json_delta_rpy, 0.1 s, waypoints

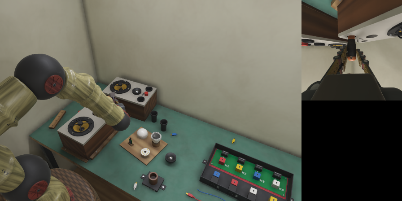R 547 212 191, 50 76 -40, -84 55 -1, 32. Base. Camera -30 -477 954, 61 45 -65, 59 -81 0

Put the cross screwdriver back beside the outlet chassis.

{"arm": {"position": {"x": -0.1, "y": -0.1, "z": 0.0}, "rotation": {"roll": 0.1, "pitch": -0.2, "yaw": 0.0}, "grip": 0.00}, "base": {"forward": -0.1, "left": -0.1, "turn_left": 0.0}}
